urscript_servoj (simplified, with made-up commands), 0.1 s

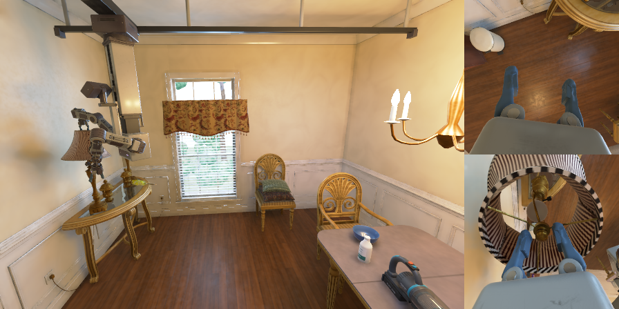R joints 154 22 -58 55 71 -102 160, 221 -562 820, 0 0 -100, -94 34 0, 34. L joints 118 7 58 121 38 2 126, 293 -15 498, 10 -31 -95, -96 -27 -2, 72. Torso joints 829. Base. Camera 568 1707 1006, -70 -68 -24, -69 72 -2
right: servoj([2.6847, 0.3769, -1.0056, 0.9528, 1.2409, -1.7760, 2.7885])
right: rq_move(135)
left: servoj([2.0529, 0.1215, 1.0174, 2.1175, 0.6614, 0.0325, 2.2052])
left: rq_move(0)
set_torso([0.829])
set_base([0.000, 0.000, 0.0000])

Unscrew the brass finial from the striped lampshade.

right: servoj([2.6882, 0.3805, -0.9927, 0.9570, 1.2584, -1.7630, 2.7796])
right: rq_move(255)
left: servoj([2.0539, 0.1226, 1.0176, 2.1187, 0.6617, 0.0318, 2.2053])
set_base([0.000, 0.000, 0.0002])
